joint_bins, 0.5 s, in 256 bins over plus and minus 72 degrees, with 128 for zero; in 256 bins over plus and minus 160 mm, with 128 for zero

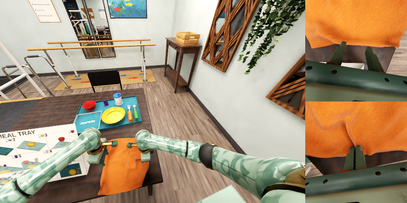R joints 36 16 -63 86 69 -108 14, 390 -70 13, -1 -1 -100, 98 -21 -1, 2. L joints 46 31 -65 95 84 -109 161, 431 154 77, 0 0 -100, -95 32 0, 47. Torso joints 376. Base. Head -18 40. Camera 133 -27 678, 73 -24 -64, -31 -95 0

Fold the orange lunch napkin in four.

129 133 129 132 132 126 125 0 128 128 128 128 128 128 128 108 128 128 128 128 128 128
